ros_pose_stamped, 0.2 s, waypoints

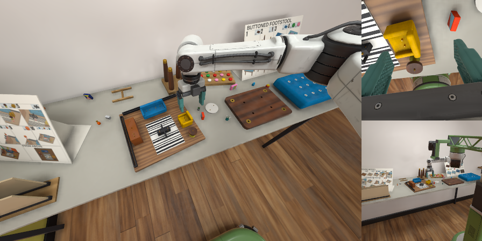R 829 2 125, -20 -1 -98, 5 -100 0, 88. Base. Head -20 57. Camera 508 171 559, 51 -18 -84, -34 -94 0
pose: {position: {x: 0.8292, y: 0.0021, z: 0.1249}, orientation: {x: 0.995, y: 0.026, z: -0.099, w: 0.000}}
gripper: {position: 0.0884}
base: {forward: 0.0000, left: 0.0000, turn_left: 0.000}
head: {pan: -0.350, tilt: 1.002}

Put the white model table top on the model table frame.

pose: {position: {x: 0.8421, y: -0.0486, z: 0.1136}, orientation: {x: 0.998, y: 0.012, z: -0.067, w: 0.002}}
